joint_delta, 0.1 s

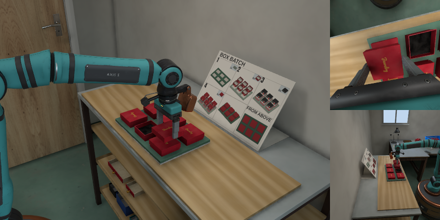R joints -1 4 97 0 78 -14, 700 4 116, 0 -1 -100, -25 97 -1, 87. Camera 348 -932 780, 30 81 -50, 94 -34 0

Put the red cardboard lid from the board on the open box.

R439483521503497561499
